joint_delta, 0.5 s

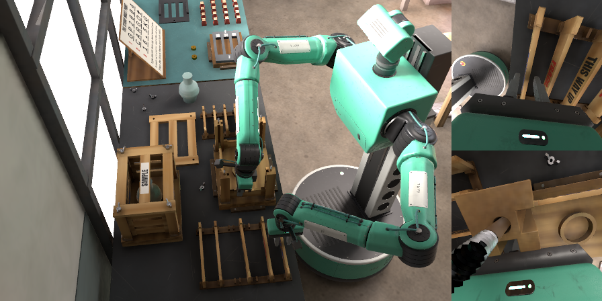R joints 110 -1 -120 80 -72 65 88, 617 79 76, 13 -4 -99, -26 -96 1, 8. L joints 101 56 -110 109 92 -77 -54, 552 307 52, 0 0 -100, 97 -26 0, 30. Torso joints 543. Base. Camera 980 956 1472, -21 -60 -77, -93 36 -2

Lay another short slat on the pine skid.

R497498496502493493506516 L503497487498500511500470 B500500500
